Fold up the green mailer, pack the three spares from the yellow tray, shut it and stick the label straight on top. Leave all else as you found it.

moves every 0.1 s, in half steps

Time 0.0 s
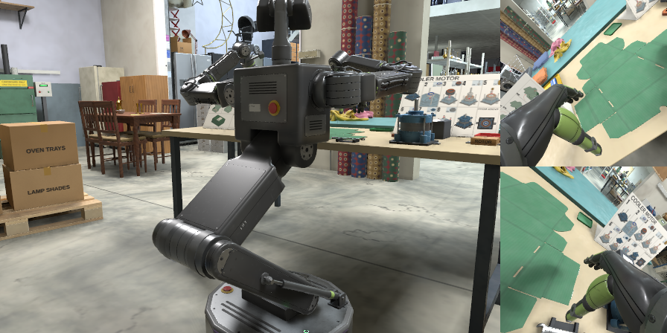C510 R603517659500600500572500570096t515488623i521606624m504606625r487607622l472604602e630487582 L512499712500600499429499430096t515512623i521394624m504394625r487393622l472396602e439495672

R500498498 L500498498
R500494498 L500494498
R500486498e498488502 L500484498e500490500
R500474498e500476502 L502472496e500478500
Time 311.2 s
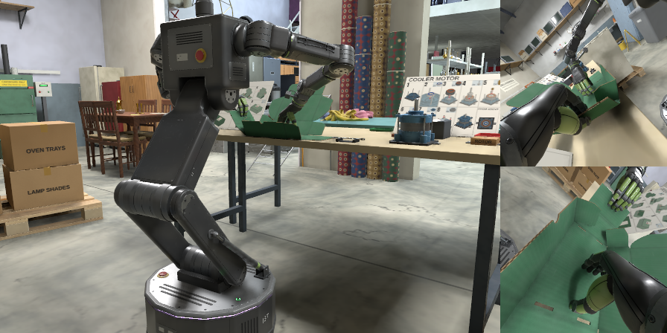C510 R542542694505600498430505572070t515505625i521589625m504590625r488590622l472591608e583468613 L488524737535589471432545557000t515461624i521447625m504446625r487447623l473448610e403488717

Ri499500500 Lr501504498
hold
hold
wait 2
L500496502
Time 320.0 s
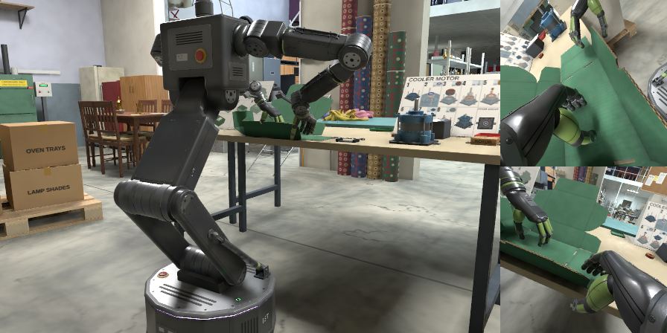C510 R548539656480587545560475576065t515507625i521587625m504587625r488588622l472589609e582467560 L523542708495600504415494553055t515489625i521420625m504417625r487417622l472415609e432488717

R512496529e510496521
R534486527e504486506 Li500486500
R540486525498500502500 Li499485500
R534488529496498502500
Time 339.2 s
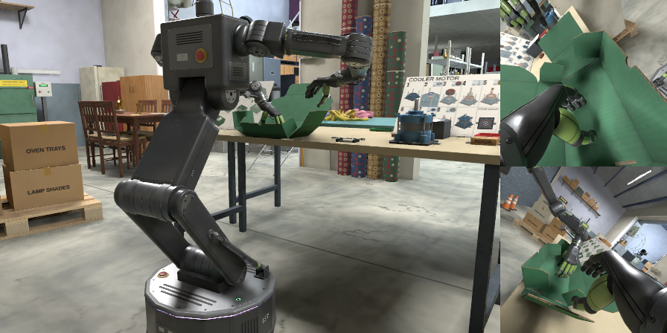C510 R569506670463585538441447561055t515512624i521582625m504582625r488583622l472585610e585465570 L524542708496600504415494552056t515489625i521418626m505418626r487417622l472415609e432488717

R510500493
Li500490500m500501500
hold
R500504500t500506501i500494500m500494500r500494500l500495500
R513518481496498496500t500512501i500488500m500488500r500488500l500489500 Lm499501500
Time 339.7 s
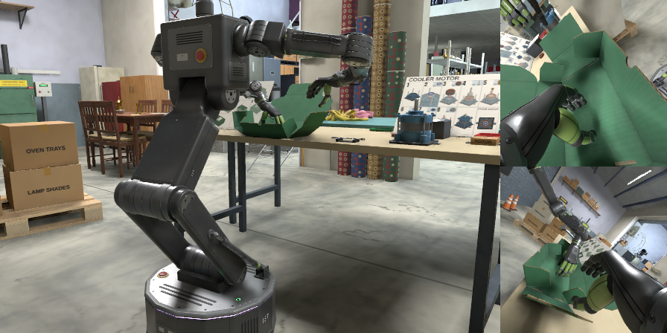C510 R569506669463585538441447561053t515513624i521581625m504580625r488581622l472583610e585465569 L524542708495600504415494552056t515489625i521418625m504418625r487417622l472415609e432488717

R527534462493496492500t500512500i500488500m500488500r500488500l500490500
R527540460491494491500t500511500i500489500m500490500r500489500l500490500 Li499490500
R518542469491496493500t501509498i500495499m500497499l500493500e500496496
R501538492496498496500t500502500i500497500m500497500l500497500e500502502
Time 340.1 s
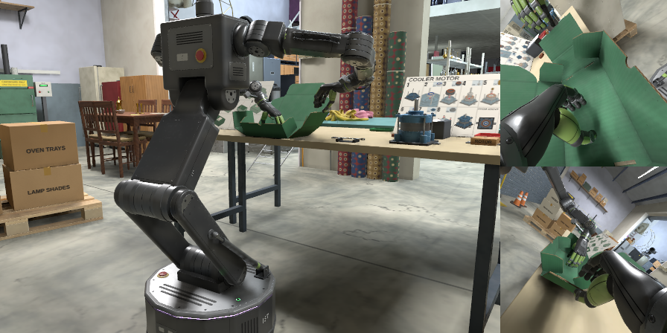C510 R574514661467589532436454561024t515528624i521566625m504567625r488567622l472570610e585464566 L524542708495600504415494552056t515489625i521418625m504418625r487417622l472415609e432488717

R489536511t501509497i500494499m500496499l500498500e503508514
R481536519t502521493i499487497m500493498e503512518
R481532519t500504499i500498499m500499499e501516516 Li500490501
R489520513t499491503i500506501m500502501 Lm501500501
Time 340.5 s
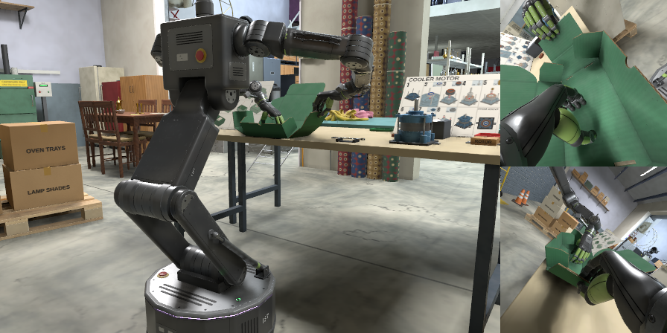C510 R571522663467589531435454561004t517541620i520558623m504562624r488566622l472568610e585466569 L524542708495600504415494552056t515489625i521418625m503418625r487417622l472415609e432488717

Rt498485505i501509503
R500500502t499492502i500504501 Li500490500m501500500
hold
Rt500507500i500494500m500495500r500495500l500494499
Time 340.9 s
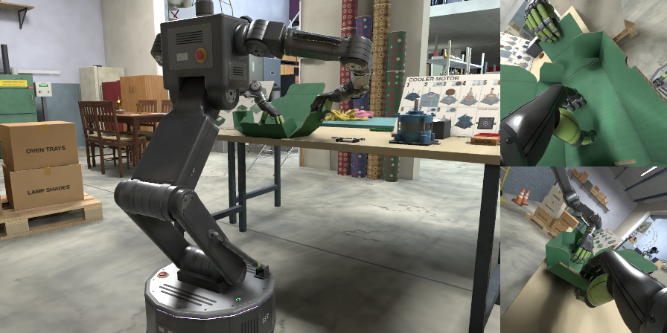C510 R570523664467589532435454561022t515528624i521565625m504565625r488565622l472567610e585467570 L524542708495600503415494552056t515489625i521418626m504418625r487417622l472415609e432488717

Rt500506500i500496500
Rt500506500i500495500m500495500r500495500l500494500
Rt500505500i500494500m500495500r500495500l500495500
Rt500505500m500495500r500495500l501495500
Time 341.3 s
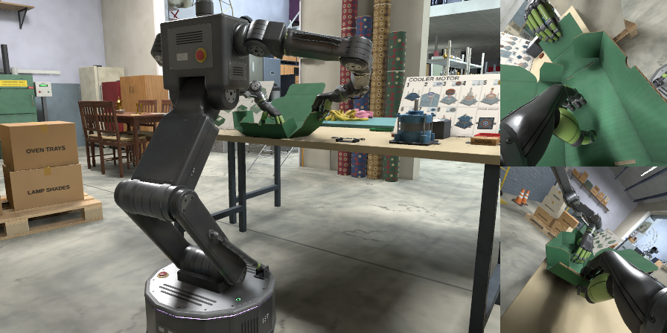C510 R570523664467589532435454561007t515536625i521558626m504558625r488558622l472559609e585467570 L524542708495600503415494552056t515489625i521418626m504418625r487417622l472415609e432488717

Rt500505500i500494500m500495500r500494500l501495500 Lm499499500
Rt500505500i500494500m500495500r500494500l500495500
Rt500502500i500494500m500497500r500495500
Rt501506497i500498498m500499499r500498499l500496500 Li501490500
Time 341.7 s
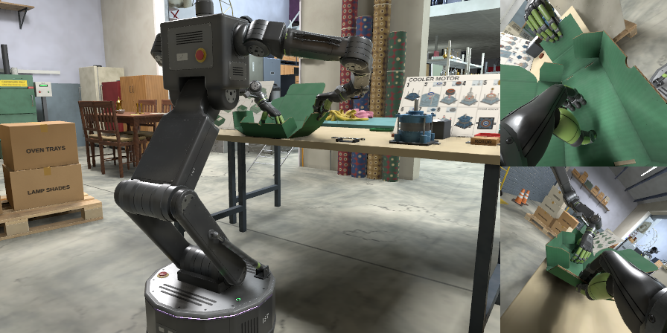C510 R570523664467589532435454561001t515537625i521553626m504554626r487553623l472553609e585467570 L524542708495600503415494552056t515489625i521418626m504418625r487417622l472415609e432488717

Rt501513495i500497497m500499498r500498499
Rt502517493i499495497m500498498r500497499
R500500502t501515495r501497499
hold
Rr501496498 Li500491500
Rr500497498
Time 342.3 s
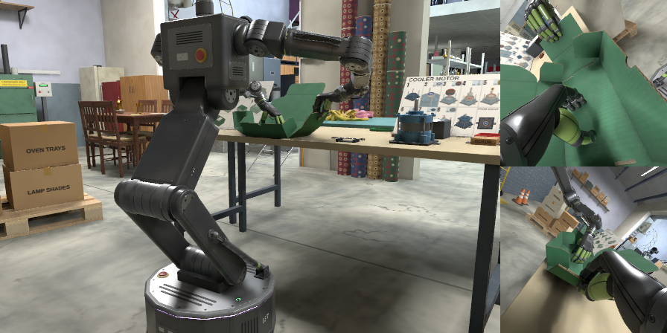C510 R570523664467589532435454561000t515540624i520553625m504554625r488553622l472552609e585467570 L524542708495600503415494552056t515489625i521417625m504417625r487417622l472415609e432488717

R498500502498500498500
R494502506487500489500 Lm501500500
R489506511476500478500
R483508515474500474500
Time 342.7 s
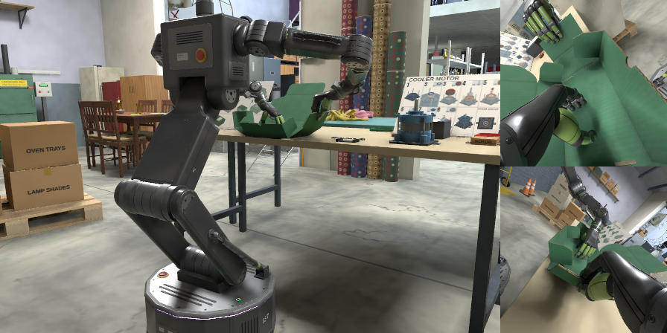C510 R570523664475594524432466564000t515539624i520553625m504554625r487553622l472552609e585465571 L524542708495600504415494552056t515489625i521418625m504418625r487417622l472415609e432488717

R481510517472500472500
R481510517472500472500
R481512517472500472500i500496498r501498499
R481516517472502474500
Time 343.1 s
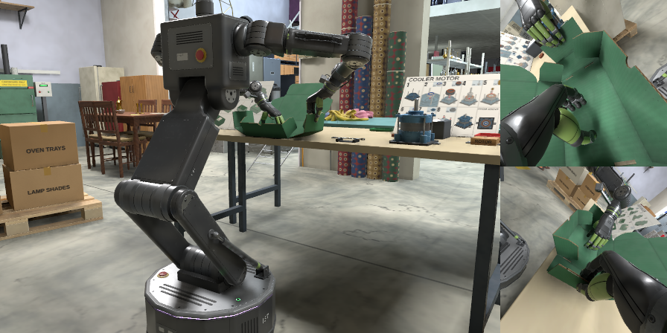C510 R568526667499600502427498568000t515539625i521552625m504554624r487553621l472552609e587463578 L524542708495600504415494552056t515489625i521418625m504418625r487417622l472415609e432488717

R481516517472502474500m500499500 Lm499499501
R481516515474500472500r500499500l500498499e505490560
R481518515474500472500e503488566
R481520517474500472500t502515494
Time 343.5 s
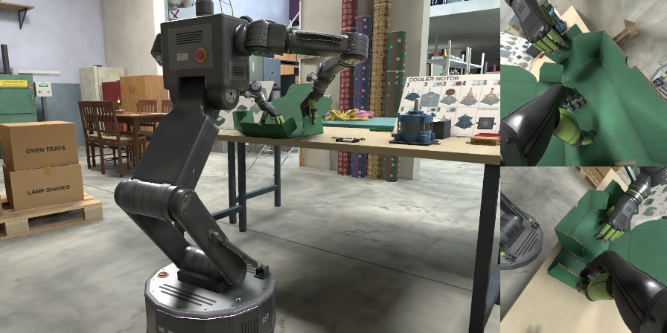C510 R565529669520596482430526566000t514539625i521552624m504554625r487554622l472552609e588461590 L524542708495600504415494552056t515489625i521418625m504418625r487417622l472415609e432488717

R479522518474502474500i500497499r500498499
R476524522474502476500
R476528522476500478500
R483520515487500485500
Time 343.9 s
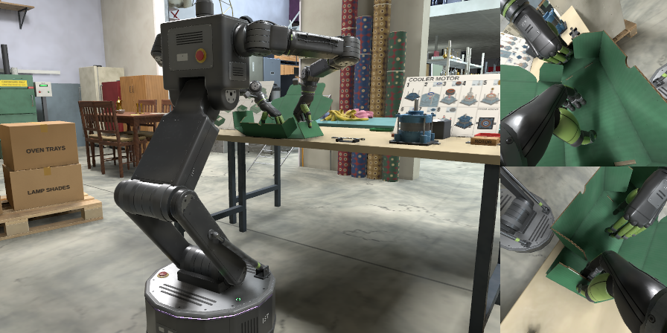C510 R562534672536587466436549559000t514538624i521552624m504553625r487553621l472553610e586461607 L524542708495600504415494552056t515489625i521418625m504418625r487417622l472415609e432488717

Rm500498499
R496502502500502500500t503516495
Ri500498500 Li501491501
hold
Rt503516494i500498499
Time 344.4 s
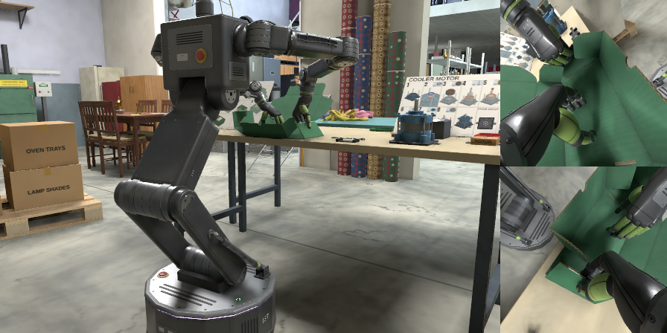C510 R561534672537586465437551559000t514538625i521552625m504553625r487553621l472554610e586462609 L524542708495600504415494552056t515489625i521418625m504418625r487417622l472415609e432488717

hold
hold
R502488498504500504500t503512496i500499499m500499499r500499500l501497499
R506478496509500507500t501504499i500499500m500499500l500499500
R508474493511502511500t500499500i500501500m500501500r500501500l500501500
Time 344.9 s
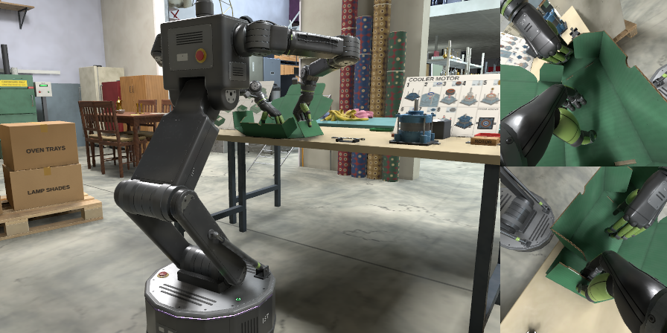C510 R562532672535588468436547560000t514538625i521552625m504553625r487553622l472554610e586461606 L524542708496600503415494552056t515489625i521418626m504418625r487417622l472415609e432488717

R509472491511502513500t500497500i500503500m500503500r500503500l500502500
R511472491513500515500t500495500i500505500m500506500r500506500l500503500
R511474491517500519500t501484500i500517501m500516501r500514500l500515500 Li500491501
R511474491522500522500t501477499i500521501m500521501r500518500l499521500
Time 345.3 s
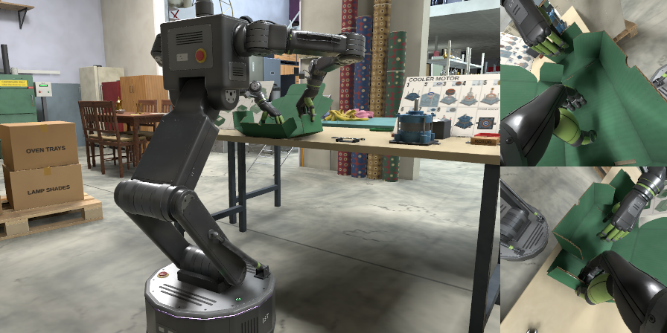C510 R564526670524594478431533565016t514529625i521560625m504561625r487561622l472560610e588460596 L524542708496600503415494552056t515489625i521417626m504417626r487417622l472415609e432488717

R511472491522500524500t501480498i500517500m500516500l500516500 Li500491500
R511460491522500522500t500493499i500509500r500510500l501511499
R512450493520502521500t500501500l501506499
R510442493517500517500t500504501m500501500e499482458
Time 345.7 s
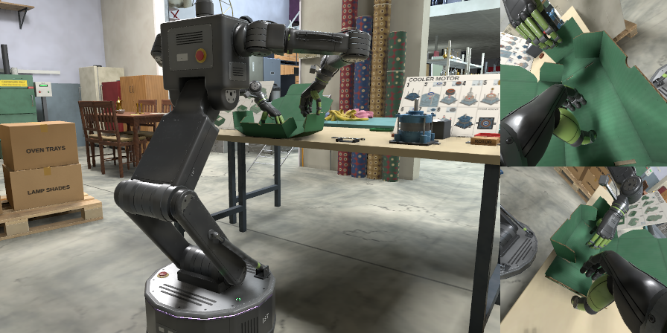C510 R565518669507600494428510569049t515514624i521577625m504577625r487577622l472579609e588460584 L524542708496600503415494552056t515489625i521418626m504417625r487417622l472415609e432488717

R508440493513500515500
R504462498507500510500 Li499491500
R502488502
Lm501500500
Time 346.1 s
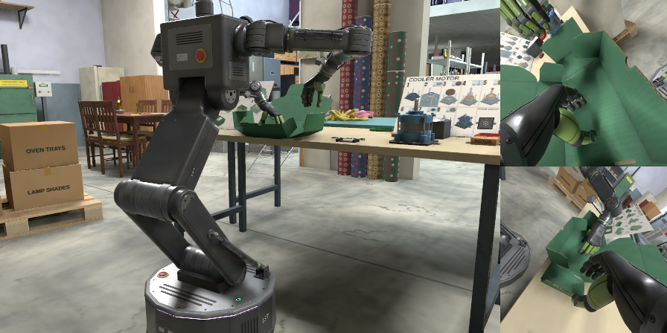C510 R566510668501600500427500569046t515516625i521577625m504577625r487577622l472580609e588457580 L524542708495600504415494552056t515489625i521417625m503417625r487417622l472415609e432488717

Li500492500
hold
hold
R491506543505502488500t500506500i500495500m500490500r500495500l500494500
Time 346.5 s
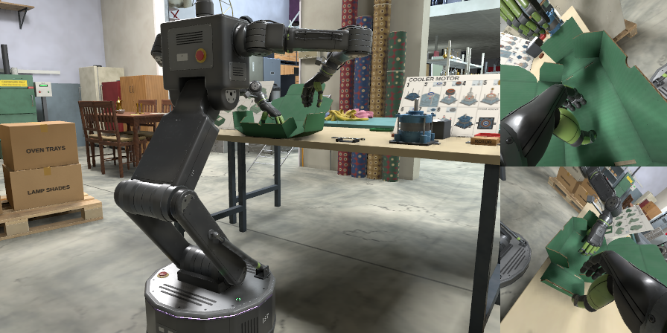C510 R566510669502600500428501569046t515516625i521577625m504577625r487577622l472580609e588457580 L524542708495600504415494552056t515489625i521418625m504418625r487417622l472415609e432488717

R482510584508502473500
R480512600509502467500t500505500i500495500m500495500r500495500l500494500
R481516596509502467500t500505500i500495500m500498500r500495500l500495500
R489532567506500477500t500504500i500495500r500495500l500496500
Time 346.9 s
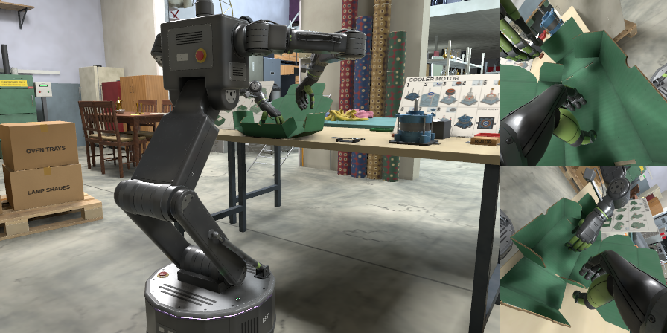C510 R563513689524597507430512570031t515524625i521570625m504568625r487570622l472572609e588458597 L524542708495600503415494552056t515489625i521417625m504418625r487417622l472415609e432488717

R501548536503500490500t500504499i500498500 Li499492501
R507552517t501513496i500493498m500496499
R507546510502500498500t500505499i500497499m500499500 Lm500500501
R507544508t500509498i500495499m500498499e497514508
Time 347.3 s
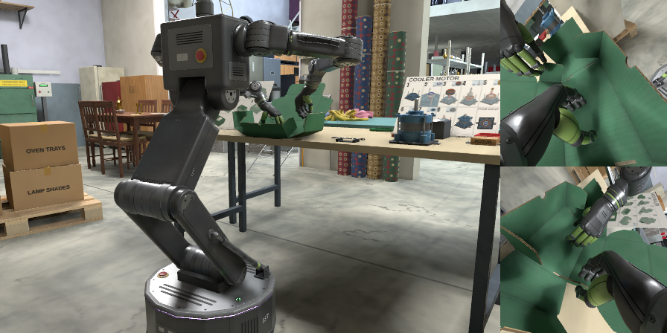C510 R564524693527596507430514570018t516532623i521564624m504566625r487567622l473570609e587462602 L524542708495600503415494552056t515489625i521418625m504418625r487417622l472415609e432488717

R505538508t499494502i500503501m500502501e498508504
R502522506
hold
hold
hold
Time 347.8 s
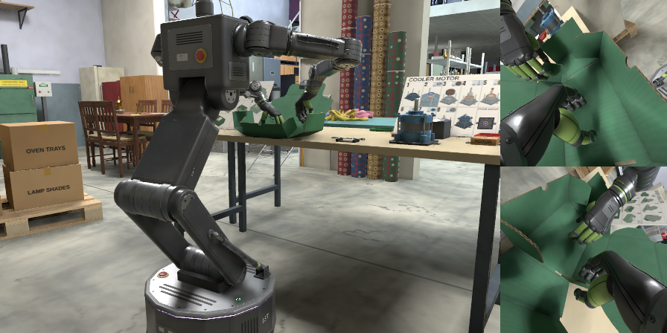C510 R564528693527596508430514570026t515527624i521567625m504567626r487567622l473570609e587463603 L524542708496600503415494552056t515489625i521418625m504418625r487417622l472415609e432488717

hold
R502500500
Lm499499500
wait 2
Rt500505500i500496500m500494500r500495500l500495500
hold
